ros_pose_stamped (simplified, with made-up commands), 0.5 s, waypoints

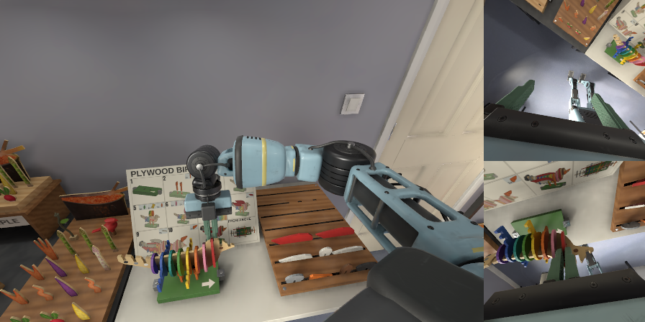R 467 -128 158, -27 10 -96, -34 -94 -1, 5. L 344 304 460, 0 0 -100, 0 -100 0, 110. Base. Head -28 32. Camera 143 -43 600, 74 -40 -53, -48 -88 0
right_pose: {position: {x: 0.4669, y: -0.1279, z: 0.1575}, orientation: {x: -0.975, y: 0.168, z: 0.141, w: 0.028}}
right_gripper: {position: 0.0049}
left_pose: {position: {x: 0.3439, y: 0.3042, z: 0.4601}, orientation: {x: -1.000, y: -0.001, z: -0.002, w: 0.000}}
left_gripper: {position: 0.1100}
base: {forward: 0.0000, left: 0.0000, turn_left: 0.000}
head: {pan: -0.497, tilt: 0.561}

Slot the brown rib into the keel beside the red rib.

right_pose: {position: {x: 0.4679, y: -0.1280, z: 0.1589}, orientation: {x: -0.975, y: 0.168, z: 0.141, w: 0.028}}
right_gripper: {position: 0.0202}
left_pose: {position: {x: 0.3441, y: 0.3040, z: 0.4602}, orientation: {x: -1.000, y: -0.001, z: -0.002, w: 0.000}}
base: {forward: 0.0000, left: -0.0001, turn_left: 0.000}
